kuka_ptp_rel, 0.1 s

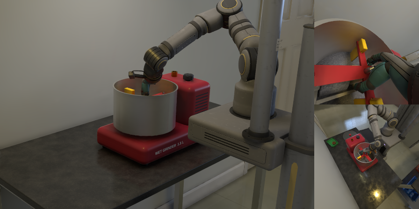R joints 37 60 73 124 75 -80 -50, 452 98 184, 3 4 -100, 76 -64 0, 63, tips 12 3 104, 20 78 106, 5 79 105. Torso joints 587. Base. Camera -679 1227 731, 65 -69 -33, -72 -70 4

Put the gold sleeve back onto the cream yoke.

PTP_REL {A1 1.01, A2 -1.42, A3 2.31, A4 -0.24, A5 2.30, A6 -0.67, A7 -1.34}
GRIP(74.6)
SET_middle({middle_x 0.0, middle_y -1.0, middle_z -0.1})
